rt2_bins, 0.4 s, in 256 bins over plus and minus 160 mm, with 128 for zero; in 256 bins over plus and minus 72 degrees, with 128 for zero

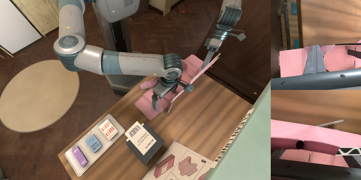R 711 -87 16, 8 1 -100, 20 -98 0, 126. L 688 180 39, 32 -44 -84, 30 -79 54, 0. Base. Camera 870 -313 633, -41 18 -89, 51 86 -6

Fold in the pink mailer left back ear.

0 128 128 128 128 128 128 4 123 80 119 128 128 128 255 128 128 128
